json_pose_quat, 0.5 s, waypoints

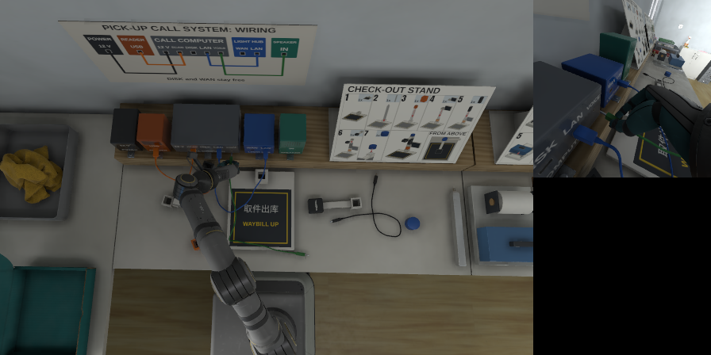R 583 142 140, 55 0 -84, 0 -100 1, 0, tips 15 30 104, 13 48 105, 5 38 53. Base. Camera 272 22 1314, 22 0 -98, 1 -100 0
{"arm": {"position": [0.583, 0.142, 0.140], "rotation": [0.003, 0.959, 0.001, 0.285], "gripper": 0.000, "thumb": [0.015, 0.030, 0.104], "index": [0.013, 0.048, 0.105], "middle": [0.005, 0.038, 0.053]}, "base": [0.000, 0.000, 0.000]}

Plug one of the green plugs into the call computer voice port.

{"arm": {"position": [0.598, 0.140, 0.139], "rotation": [-0.009, 0.968, 0.042, 0.248], "thumb": [0.014, 0.037, 0.102], "index": [0.014, 0.042, 0.103]}}
